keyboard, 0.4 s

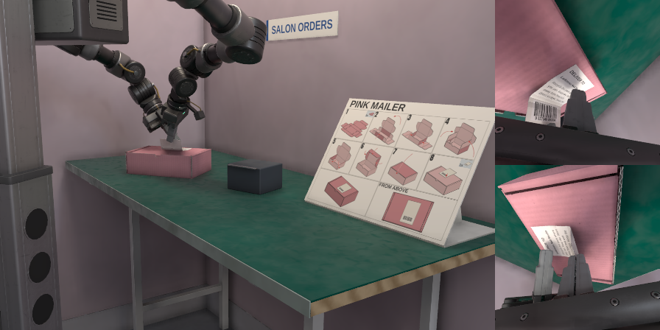R -249 217 1643, -26 87 42, -29 34 -89, 0. L -240 236 1710, 58 79 -20, 75 -43 49, 0. Base. Camera 338, 0 18 98, 100 0 0

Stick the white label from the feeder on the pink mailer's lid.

R> a1 f2 s1 z22 L> d8 f12 s2
